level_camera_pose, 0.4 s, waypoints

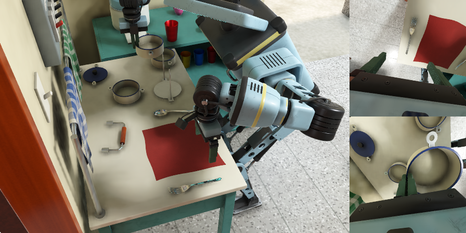R -191 794 1277, 0 100 0, 99 0 17, 3. L 69 801 713, 0 100 0, -28 0 96, 110. Base. Camera 1145, -2 69 72, 100 3 0
R452699569500600500599500517003 L517700428500600500472500596110 B500500500

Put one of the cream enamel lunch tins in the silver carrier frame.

R466700558500600499597500523000
